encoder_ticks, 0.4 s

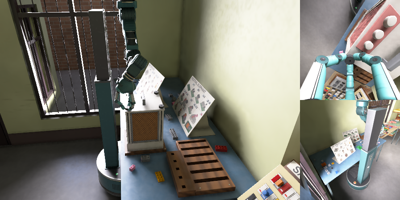R joints 87 45 63 -41 -103 -103, 37 -529 1059, 0 0 -100, 100 8 0, 21, tips 0 -20 151, 15 9 151, -17 10 151. Torso joints 828. Base. Camera 28 -1479 1565, 12 89 -44, 99 -14 -1
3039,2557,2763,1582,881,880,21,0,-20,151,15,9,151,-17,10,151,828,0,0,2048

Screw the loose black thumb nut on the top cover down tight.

3048,2650,2576,1605,755,1188,7,0,-11,147,3,2,144,-5,2,145,828,0,0,2048
